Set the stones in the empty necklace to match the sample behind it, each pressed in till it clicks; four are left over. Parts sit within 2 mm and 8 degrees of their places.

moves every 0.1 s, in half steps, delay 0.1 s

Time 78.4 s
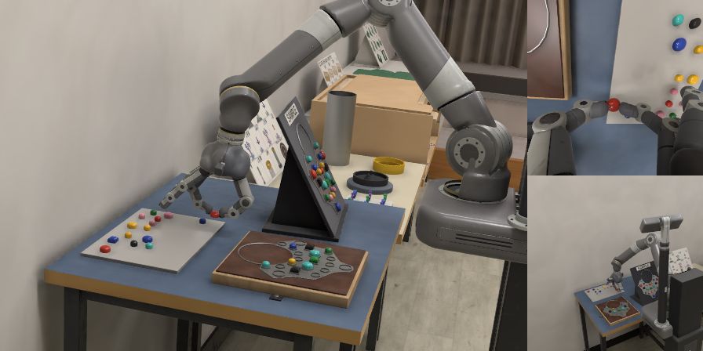C517 R482661681486599502402486515015t500478658i530612667m500516660r470612667e569535702

R591488458499472498500e557460489
R592494460499472498500e556464487
R593500461499474498500e554468483
R593504463499474498500e553472481
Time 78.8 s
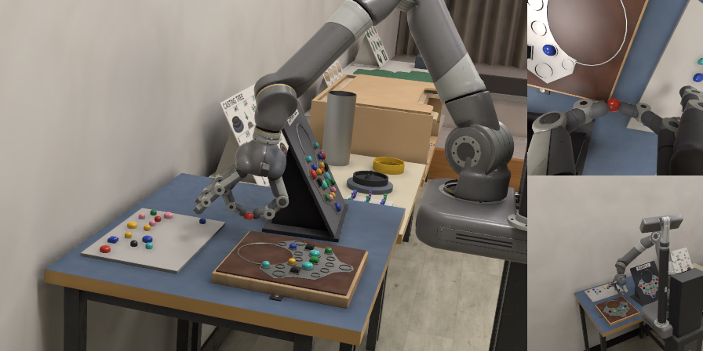C517 R502658672485599500401485495015t500478658i530611667m500516660r470610668e582525699

R591508467499474498500e550476483
R585514469499474498500
R569520476499480498500
R550526483499486498500
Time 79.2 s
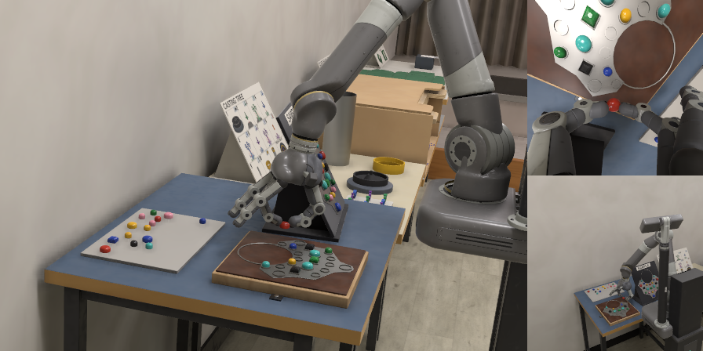C517 R522659664485599497404485475015t500478658i530611667m500516660r470610668e594519694

R527526491499492498500
R510520497499496498500
R503510501
R500504500
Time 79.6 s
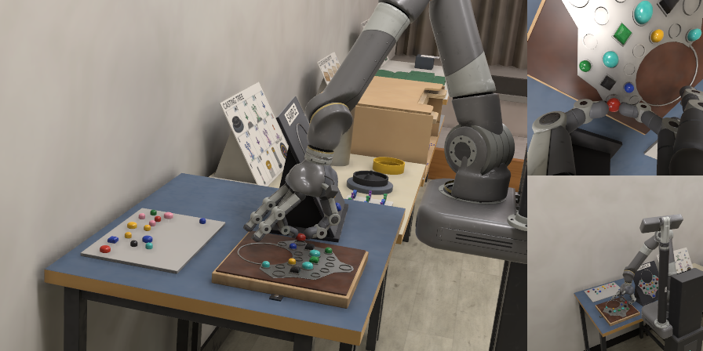C517 R529665662486599496406486468015t500478658i530611667m500516660r470610668e593519693

hold
R500500500
Rt500503499m500494497r500501499
R500502500t500507497i500499501m500489494r500499500
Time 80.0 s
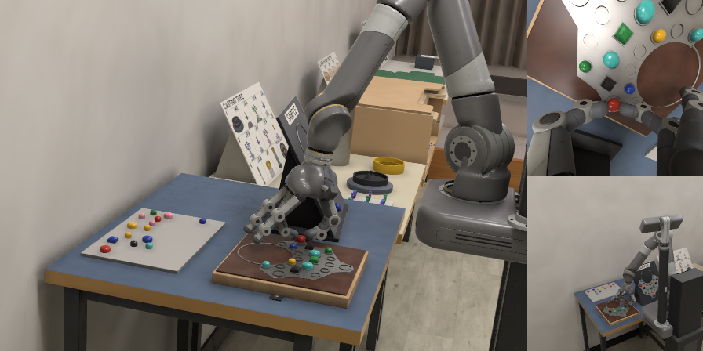C517 R529665662487599496406486468015t500478658i530611667m500516660r470610668e593520694

R497506499t500511495i500495503m500483490r500496502
R497510499t500512494i500493504m500480489r500493504
R498512501i500493504m500480488r500493504
R500514500502500495500t500513493i500492504r500493504
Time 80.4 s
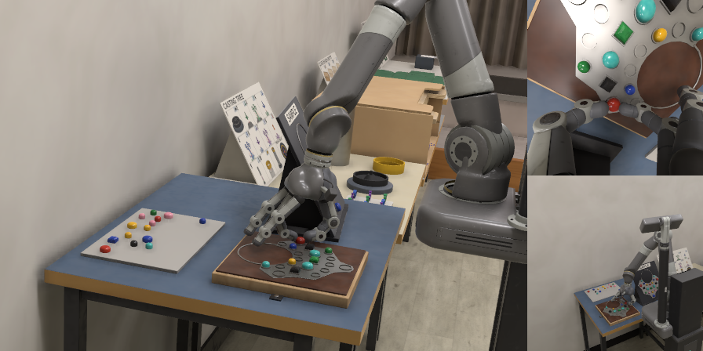C517 R529666661487599496406486468015t500478658i530607670m500516660r470607670e591520694

R498520501503500489500i500492504r500494504
R498520501i500493503r500494503
Ri500495502m500479490r500494503
hold
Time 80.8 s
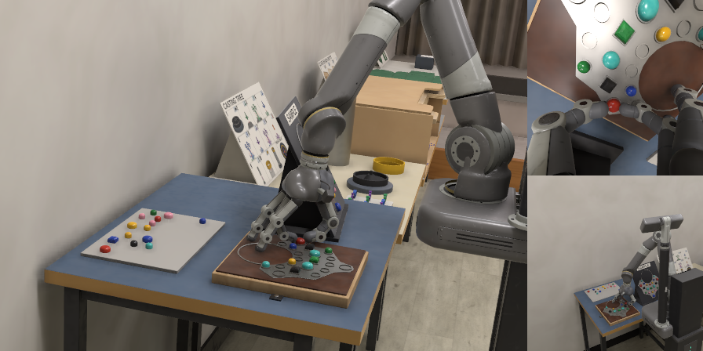C517 R529667661491600497406490468015t500478657i530600674m500516659r470600674e588521695

hold
R500504500t500507498i500498501m500489496r500498501
R496492500t500501500i500501500m500499500r500501500
R477476499t500498499i500501500m500502499r500501500
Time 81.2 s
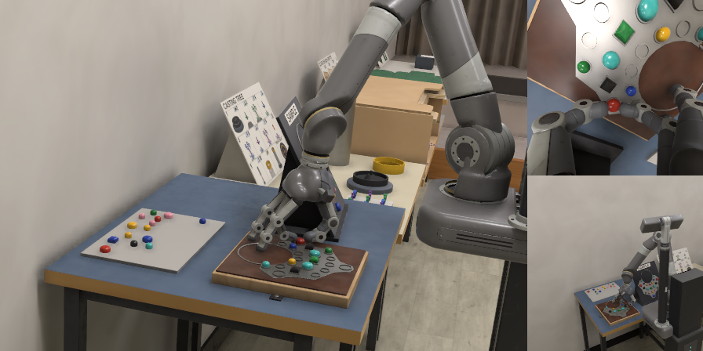C517 R528667661490599497406490468015t500478657i530598674m500516660r470599674e589521695

R451462496500498500500t500497499m500504499
R418462490500494500500t500499498m500505500
R402474490500494500500t500500499i500512493m500506501r500512493e446530526
R393482490499494503500t500500501i500516490r500516490e436538524
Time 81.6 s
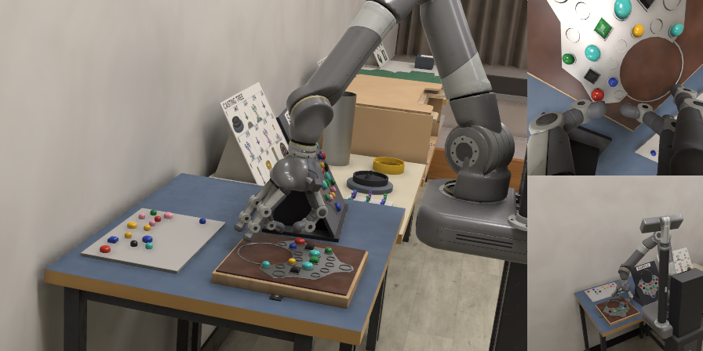C517 R519661661491600497406490466021t500474657i530599674m500519659r470600674e587523697

R393486490499494503500i500516490r500516489e434540516
R394492487499494503500i500513491r500514490e433544510
R394496487499494503500i500510492r500510492e434548503
R393498488500492504500e434550498
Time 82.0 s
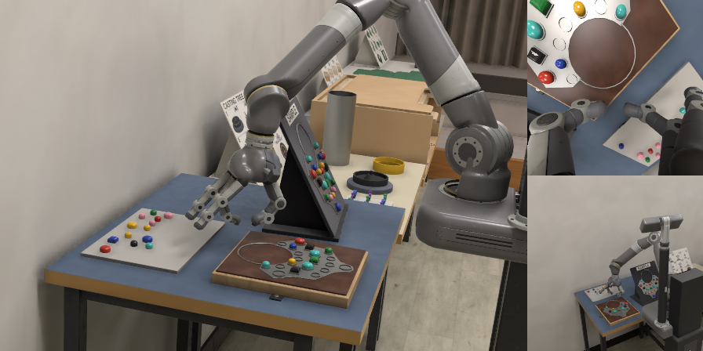C517 R495658658491599496408490462025t500474658i530618663m500523660r470618662e572532701

R393500488500492504500i500504497e435552495
R393506490500494504500e435556491
R395510489500494504500r500501499
R398516490500494504500
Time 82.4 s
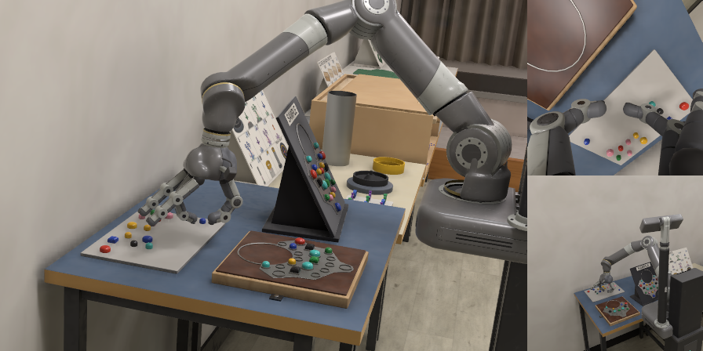C517 R472658655490599495410488457025t500474658i530625657m500523660r470624658e557544700

R404522489500494504500
R421528491499496503500
R444530495499496503500
R468526499
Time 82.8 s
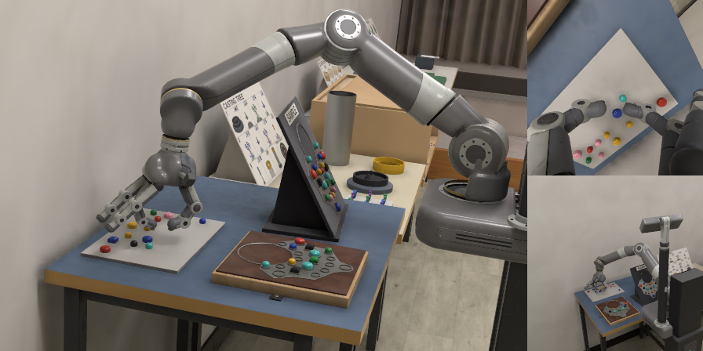C517 R451663653490599494412488454025t500474658i530625657m500523660r470625657e543559694

R486520498500500504500
R497510499
R500502500499500503500
hold
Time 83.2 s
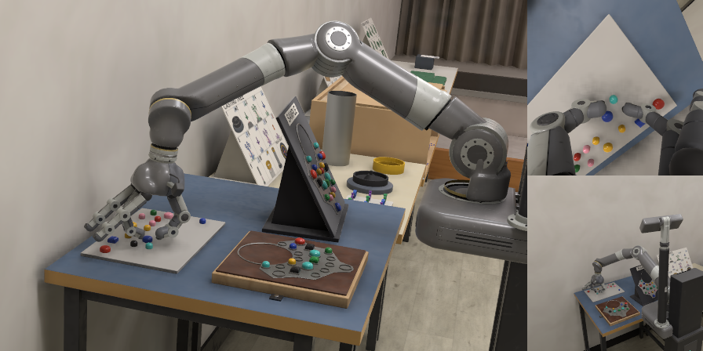C517 R447667653488599494413487453025t500474658i530625657m500523660r470625657e540564693

hold
R500514500t500505500m500496501
R499526498
R499524498t500505500m500495500
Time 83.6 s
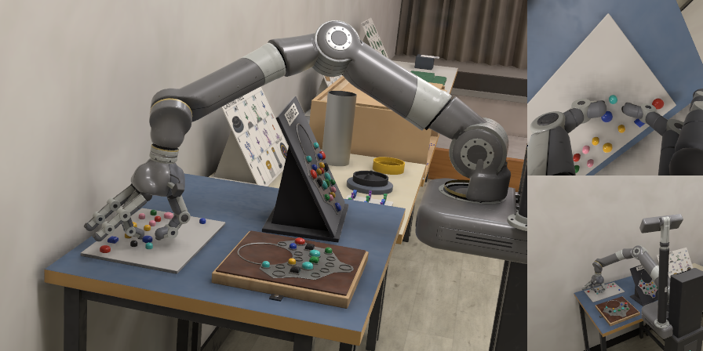C517 R447668653488599493413486453024t500475658i530625657m500522660r470625657e540564693

R500514500t500504500m500494500
R502506499t500503500m500494500
Rt500503500m500495500
Rt500504499m500494499
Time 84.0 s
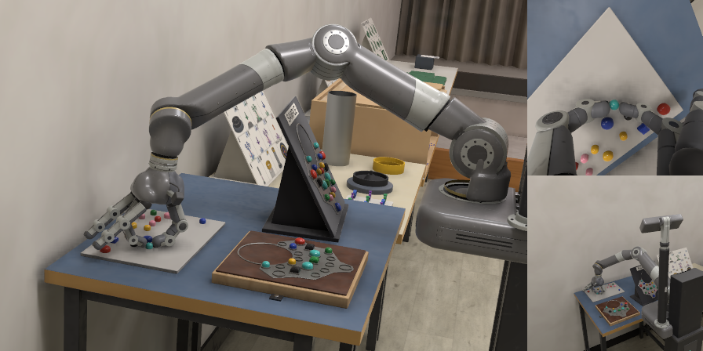C517 R446672653488599493413486453012t500480658i530625657m500515661r470625657e539566693

Rt500501499m500499499
Ri500498502m500497498r500498502
Ri500495504r500493506
R500498500t500502499i500495505m500496498r500493506
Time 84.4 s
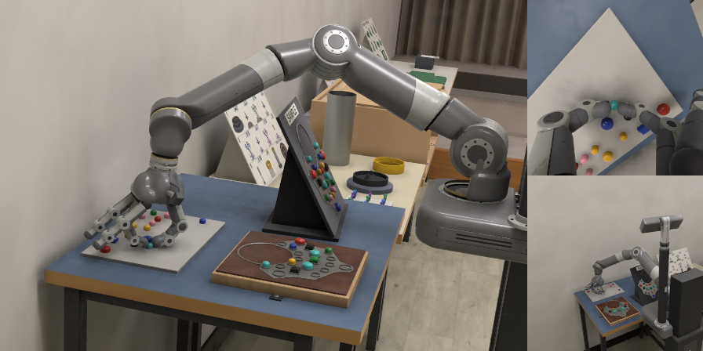C517 R446672653488599493413486453008t500482658i530624657m500513660r470624657e539566693

R500488500t500502499i500495504r500493506
R504476500500498500500i500494505r500494505
R519464502500494500500i500494504r500496503e516476514
R539458505500490500500r500499501
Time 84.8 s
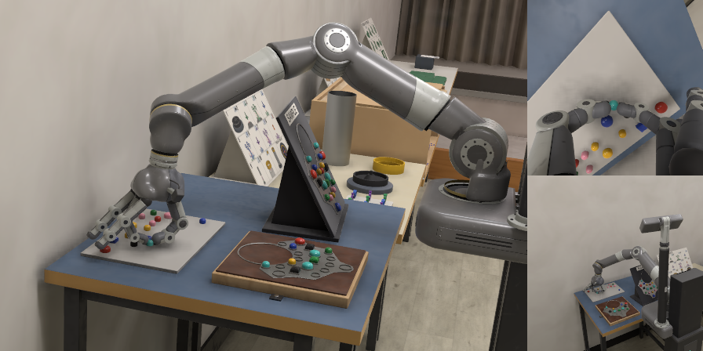C517 R447670652488599493413486452008t500481658i530618663m500513660r470616664e540564693

R561458509500484500500
R582466507500478500500i500497502
R593474506499474498500r500501499
R595482510501474497500
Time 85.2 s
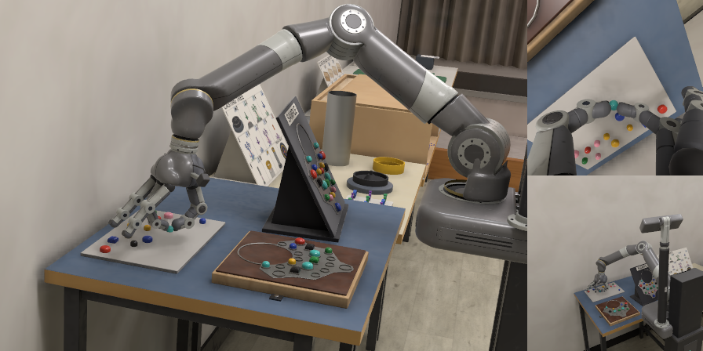C517 R460661654488599492420485442008t500481658i530613666m500513660r470615665e549553699

R597488509501474497500e558456533
R596490507499474498500e558462533
R597494509499474498500e558464529
R597498509499474498500
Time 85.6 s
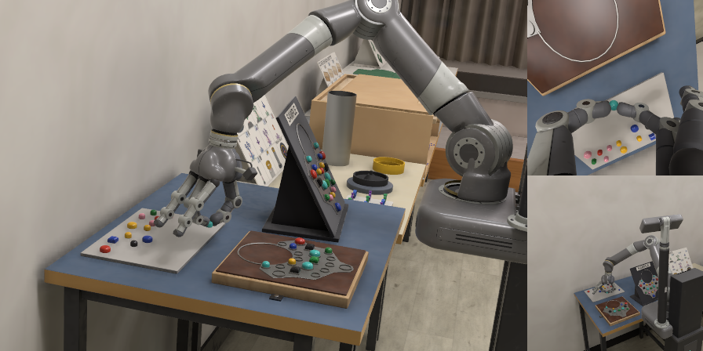C517 R481658655489599490433485427008t500481658i530610668m500513660r470613667e562542706

R597502509501472497500
R597506509501472497500
R594510508498474496500
R587516507498476496500
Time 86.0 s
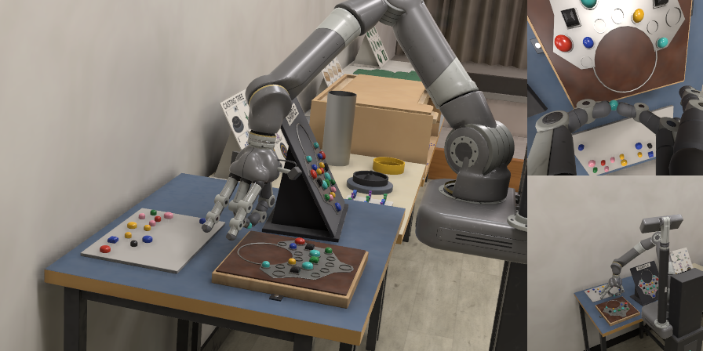C517 R502658657492599489450486415008t500481658i530610668m500513660r470613667e576534710

R571520506499480498500e529492517
R551524503499486498500e514498513
R529524503e499504507
R510520502502498499500e490506503
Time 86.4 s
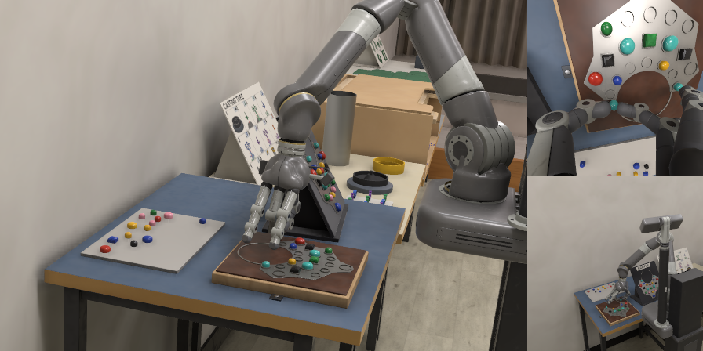C517 R518662658494599487463485408008t500481658i530610668m500513660r470613667e583531714

R502510499e492506502
Re496502500
hold
hold
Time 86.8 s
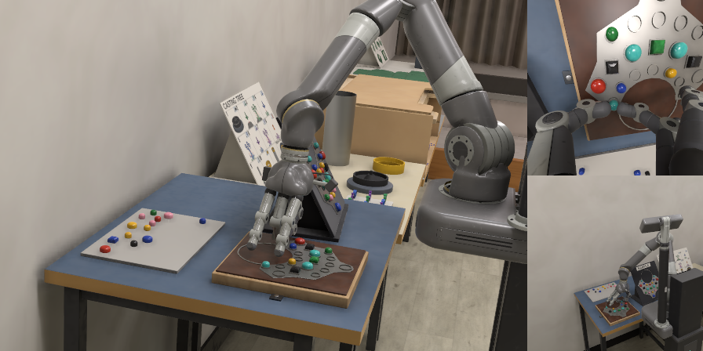C517 R519665658495599487464486408008t500481658i530610668m500513660r470613667e581532714

R498506501t500503498i500501499m500495498r500504497
R497510499t500507496i500499500m500490495
R497510499t500511494i500496503m500483491r500501499
R500512500t500512493i500493504m500481489r500497502
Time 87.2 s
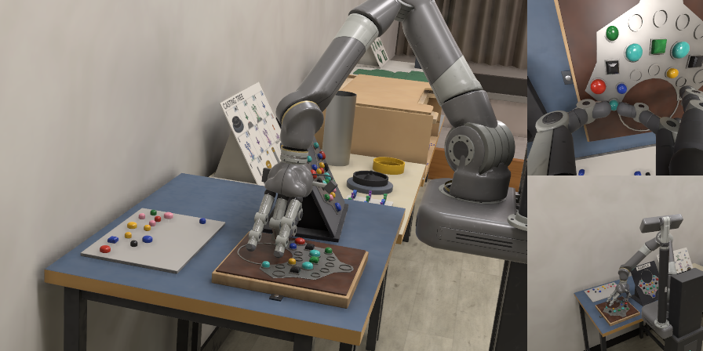C517 R519666658495599487464486408008t500481658i530610668m500513660r470615665e580533714

R500516500505500497500i500492505r500495504
R499522498509500495500i500492505r500497502
R499520498507500496500i500492504r500499501
hold
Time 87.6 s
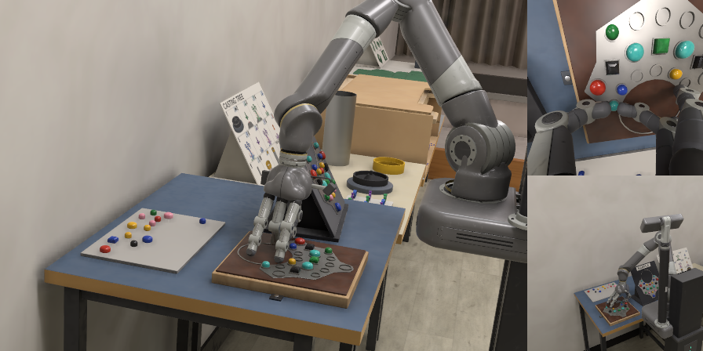C517 R519667658496599491464490407009t500481657i530602673m500513659r470609669e578533712

hold
R500506500t500509496i500495502m500485493
R496494500t500503499i500499501m500494498
R479478502t500499500i500501500m500501500r500502499
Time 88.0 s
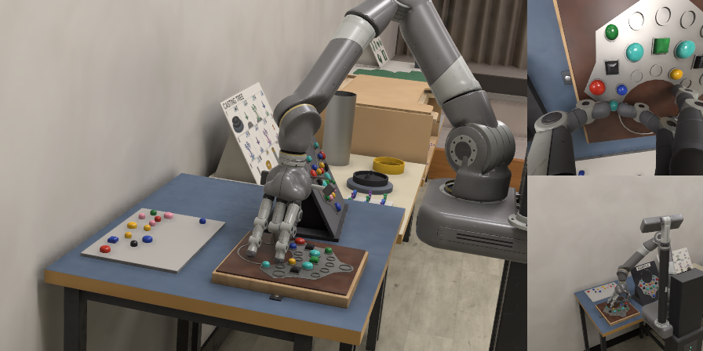C517 R519667658497600491463491407008t500481657i530600673m500513659r470607671e578533711

R458464506t500498499m500503499
R431464506t500496499i500504498m500508500r500504497
R412474507498500501500t500494500i500513492m500510501r500509493
R404482509i500516489m500508501r500510493
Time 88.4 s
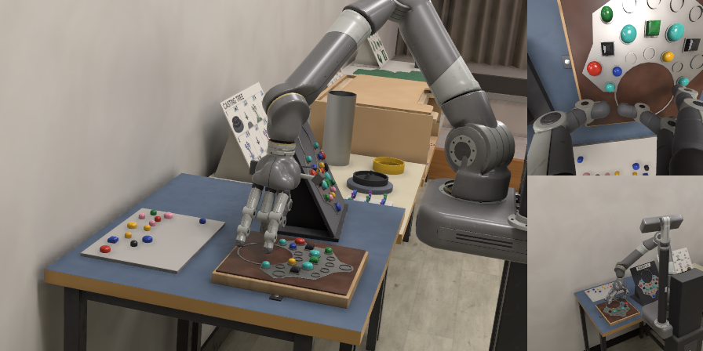C517 R510661659497600492463491407012t500479657i530602673m500515659r470609669e577533711

R402488510498500501500t500497501i500516489r500511491
R401492508i500511491r500508493
R401494508499500503500i500507494m500501500e447546498
R402496510499500503500m500501500e446550496
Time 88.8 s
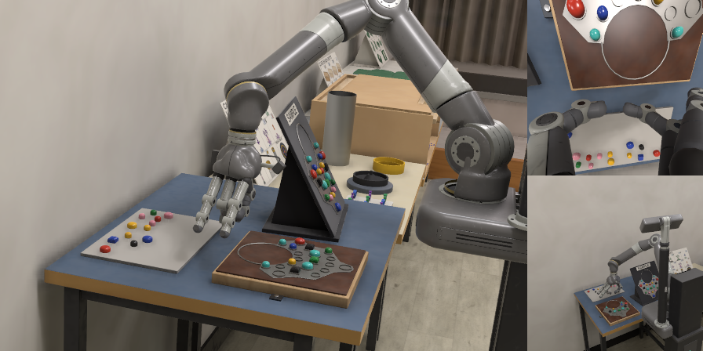C517 R489658661497599490464490407025t500474657i530622660m500523660r470619662e565542712

R403498512499500503500i500503497
R401500508i500503497r500505496
R401504508499500503500i500503497
R401506508i500503497r500505496
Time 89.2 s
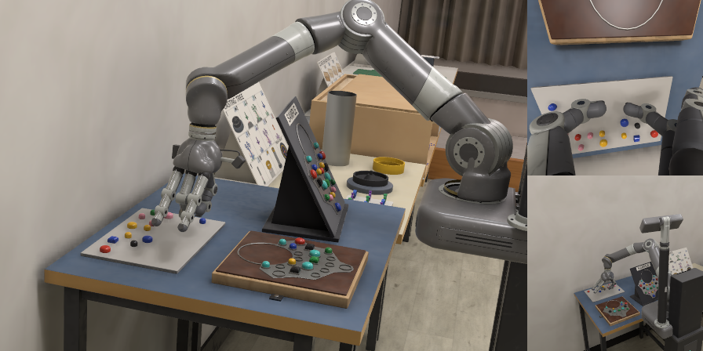C517 R467657663497599489464488408026t500474658i530619662m500523660r470621661e553553709

R402510510499500503500i500503497r500502498
R406516510499500503500
R412524509r500501499
R429528505499502503500
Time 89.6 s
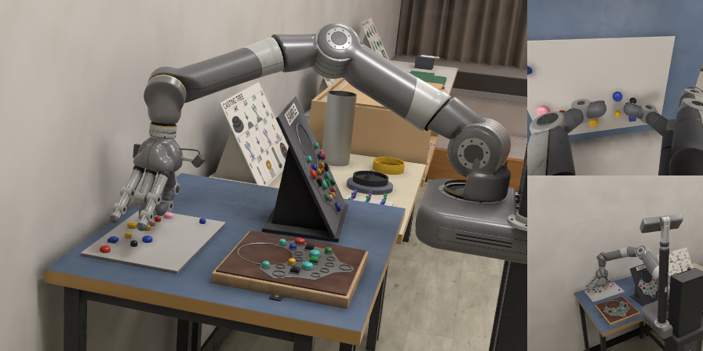C517 R446660665497599488464487408026t500474658i530616664m500523660r470623659e540568701

R448530504i500506495r500503497
R471526504500500504500
R488520502
R496510500i500505496
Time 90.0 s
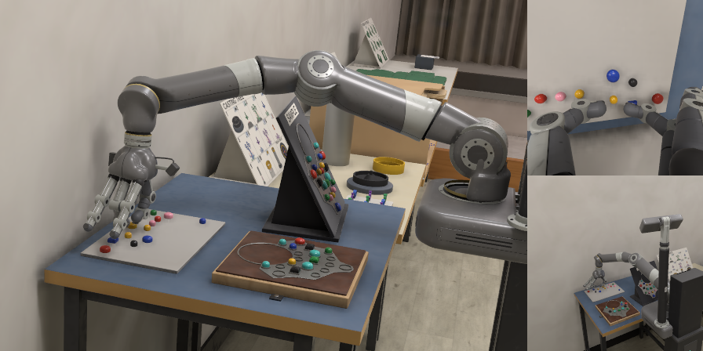C517 R434666666496599487464486408026t500474658i530617663m500523660r470623659e533581693

Ri500505496
Ri500505496
Ri500504496
hold
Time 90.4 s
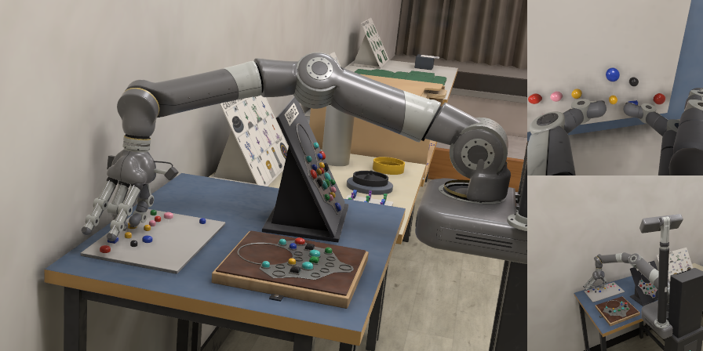C517 R433667666495599487464486408026t500474658i530622660m500523660r470622659e532582693

hold
R500514500t500505500m500495500r500502498
R500526500
R499524498t500505500m500495500e496518505
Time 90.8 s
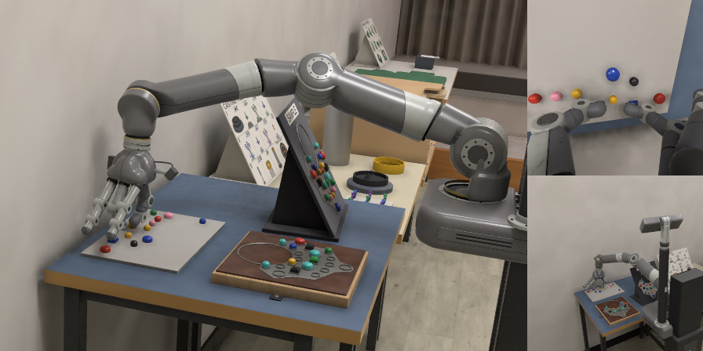C517 R433668666495599487464486408024t500475658i530624657m500523660r470622659e532583693

R499514498t500504500m500495500r500503497
Rm500495500
R500502500t500503500m500495500
Rt500504500m500495500
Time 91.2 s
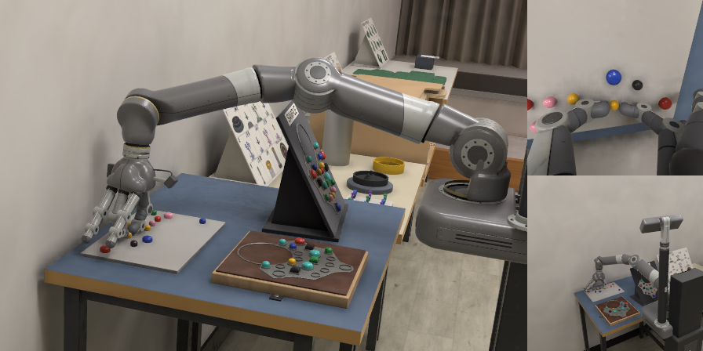C517 R433672666495599487464486408012t500480658i530624657m500516660r470621660e532585694

Rt500504500m500495500
Rt500500499m500499499
Rt500501498i500496504m500497497r500501499
R500500500i500494505r500499501
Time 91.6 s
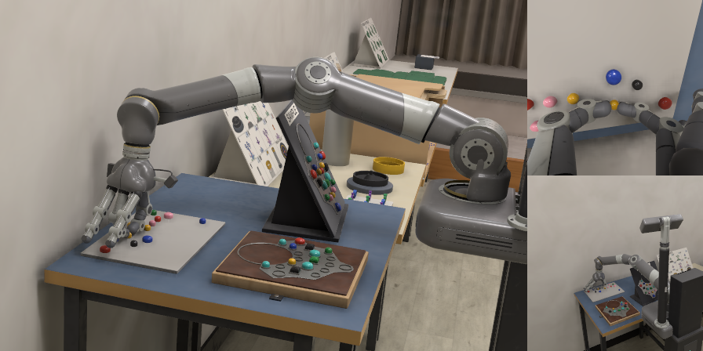C517 R433672666495599487464486408008t500482659i530624657m500513661r470621661e532585694

R503488501t500503499i500493506m500495498r500498501
R506474499i500494505r500499501
R523464493i500494505r500499501
R545462486i500496503r500496503
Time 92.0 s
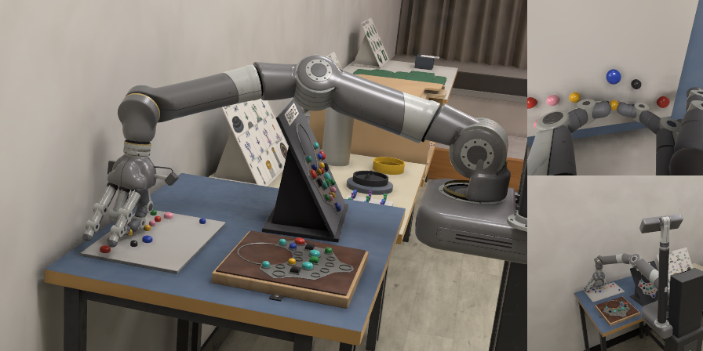C517 R434669666494599487464486408008t500482658i530618663m500513660r470618663e532583694

R570464482i500499501r500498501
R587470477
R596476473r500498502e552426540
R597480470t500502499i500501499r500495504e552436536
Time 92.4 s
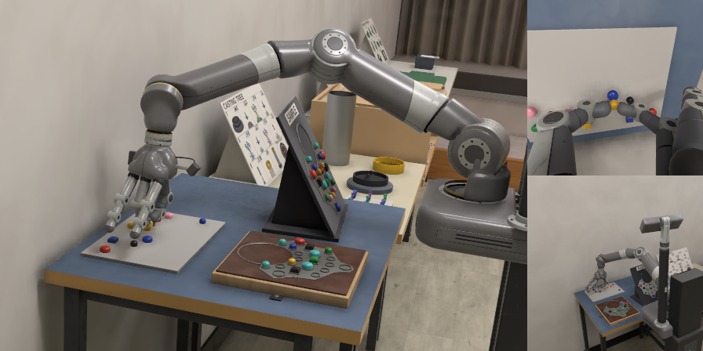C517 R447662662494599487464486408008t500482658i530615665m500513661r470616664e541567702

R598486472r500496503
R600490471r500502499
R602490470
R602492470
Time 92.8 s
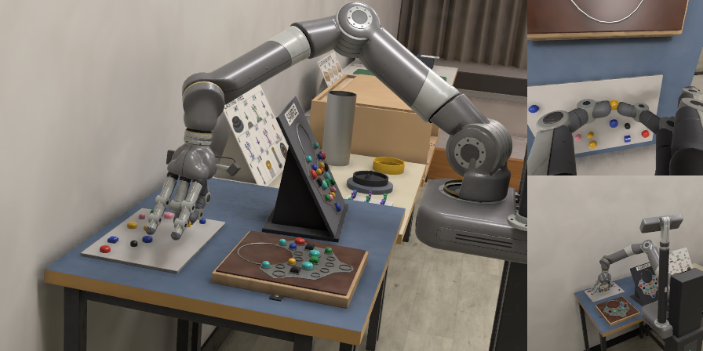C517 R469659655494599488464486408008t500482658i530613667m500513661r470610669e553552708

R600494471e548456507
R598496472
R598498472
R600498471
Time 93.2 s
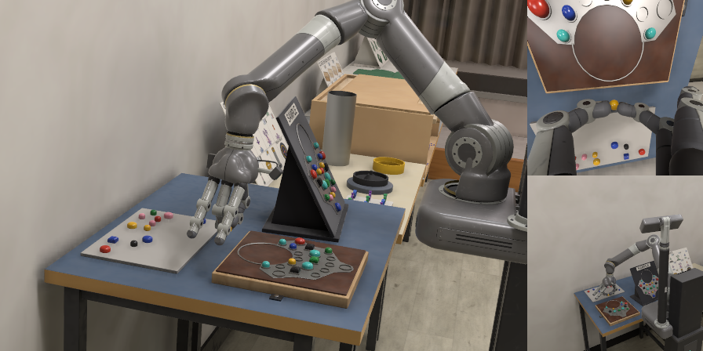C517 R492658649494599488464486408008t500482658i530613667m500513661r470615665e565541709

R602500470
R600502471e545466491
R600506471
R600508471
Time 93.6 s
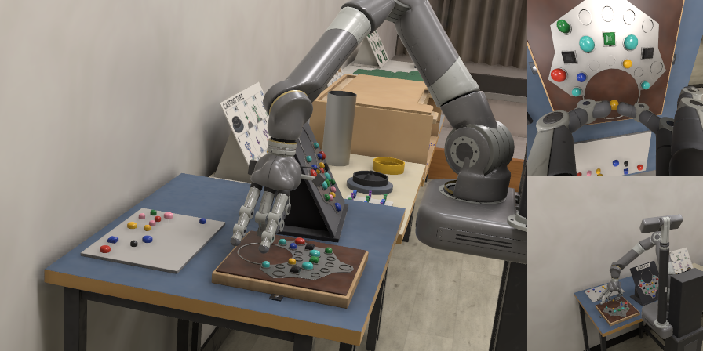C517 R514658642494599488464486408008t500482658i530613667m500513661r470615665e576531706

R597510470
R592512473
R577516478
R559518483
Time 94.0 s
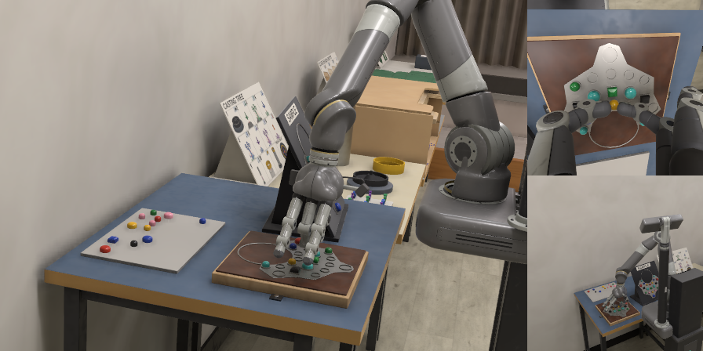C517 R535660636494599488464486408008t500482658i530613667m500513661r470615665e586524700

R535520489
R513520495
R502512499
R500504500
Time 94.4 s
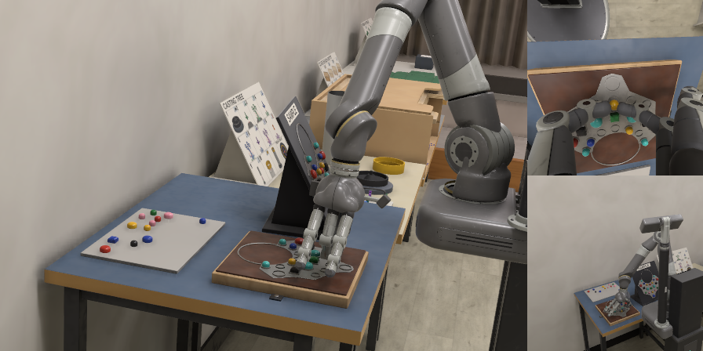C517 R544664634494599487464486408008t500482658i530613667m500513661r470615665e587522696

hold
hold
R498504501
R496508502t500505498i500504497m500491495
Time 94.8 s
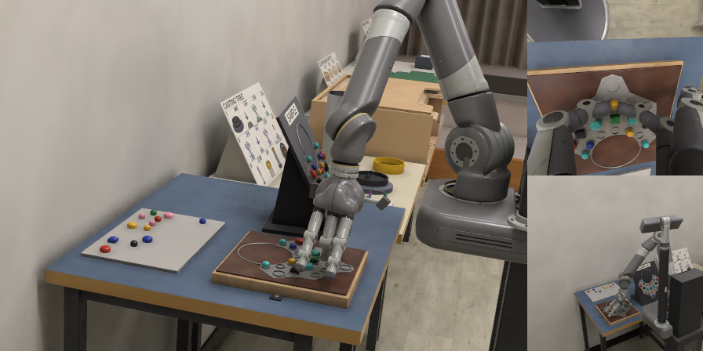C517 R544665634495599487464486408008t500482658i530613667m500513661r470615665e586523696

R497510499t500509495i500503498m500485491r500500499
R499510498t500512493i500499500m500480487r500498501
R500514500505500497500i500496503r500496502
R500520500509500495500i500495504m500479487r500498501
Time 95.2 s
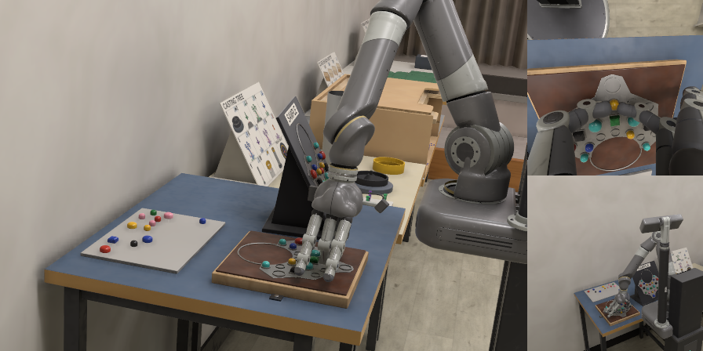C517 R543667634495599487464486408008t500482658i530614666m500513661r470611668e584523695

R499518498507500496500i500493505r500501500
R500516500i500497502m500480489
R500516500
Rr500499500
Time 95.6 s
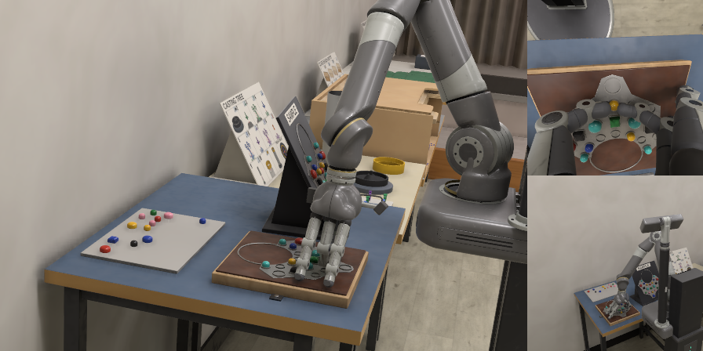C517 R543667633497600492464491407009t500481657i530608670m500514659r470607671e582524693

R500514500t500509496i500499500m500484493r500498501
R500504500t500503499m500494498r500499500
R497490504t500499500i500500501m500500501r500501499
R482476514t500498500m500502500
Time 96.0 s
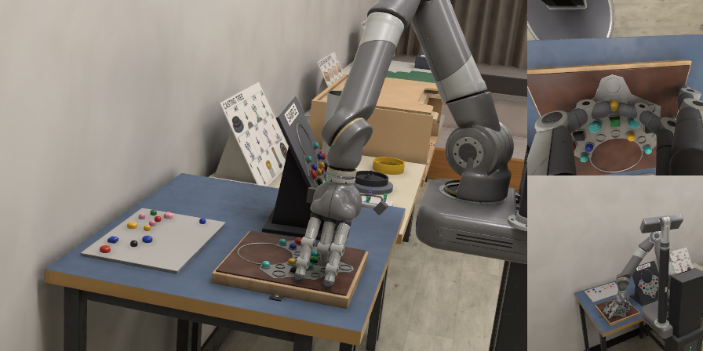C517 R543667633497600492464491407008t500481657i530607671m500513659r470606671e582524693

R463466528t500496500m500504499r500501500
R441472544498498501500t500493500i500507495m500509500r500507496e502510544
R424480553t500495501i500512491r500512492e490520550
R418484558i500511491m500506501r500510492e484524547
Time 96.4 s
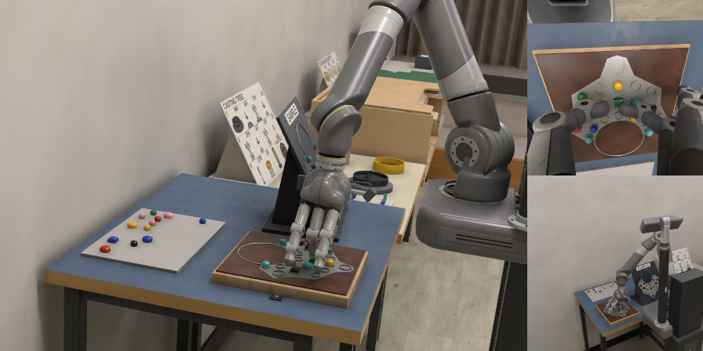C517 R536661639496600491464491407016t500478657i530609669m500517659r470610669e585524699

R418488560500498500500i500510492r500509492
R417490561i500507494r500508493
R416492559500498500500r500509492
R416494559499498503500r500508493
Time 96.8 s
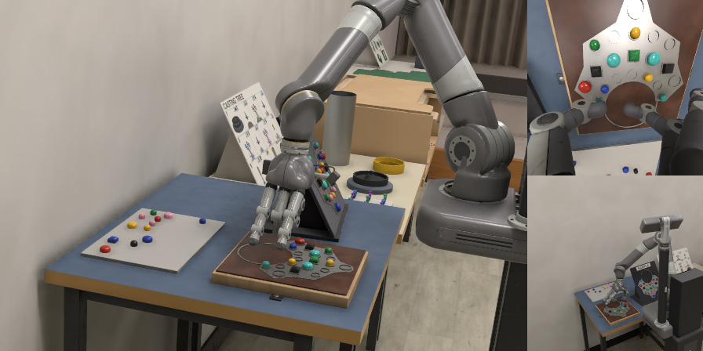C517 R517658652497599490466490407025t500475658i530623659m500523660r470618663e580530709

R418496560499498503500i500501499r500505496
R418496560
R416498559501498502500
R416500559e465542525
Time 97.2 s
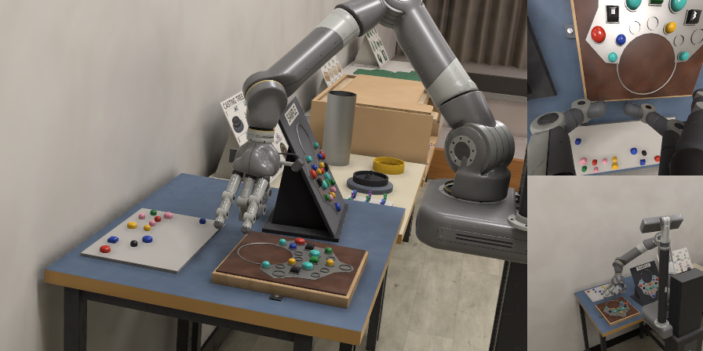C517 R499657666497599489467489406025t500475658i530624657m500523660r470624657e574537716

R418500558499498503500
R418502560
R417504561
R416506559500498500500
